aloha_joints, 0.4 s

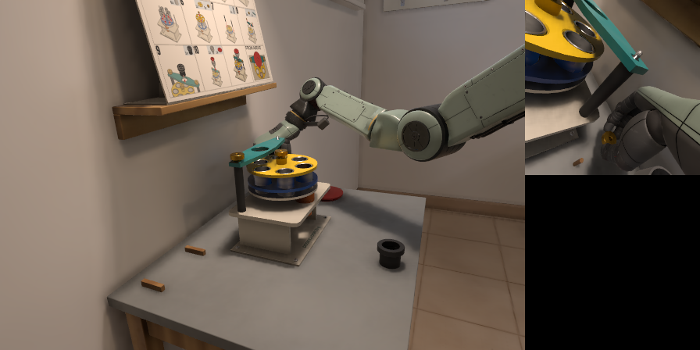R joints 50 47 59 36 -87 -66, 634 -451 74, 8 -3 -100, 94 34 6, 18, tips 20 37 148, 31 75 150, 8 75 150, -13 50 68. Torso joints 518. Camera 500 439 397, 16 -93 -32, -99 -15 -6
[0.867, 0.816, 1.022, 0.636, -1.513, -1.160, 0.16, 0.020, 0.037, 0.148, 0.031, 0.075, 0.150, 0.008, 0.075, 0.150, -0.013, 0.050, 0.068, 0.518]

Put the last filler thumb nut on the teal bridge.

[0.866, 0.733, 1.397, 0.522, -1.616, -0.793, 0.03, 0.021, 0.053, 0.144, 0.030, 0.067, 0.148, 0.007, 0.068, 0.147, -0.013, 0.052, 0.068, 0.518]
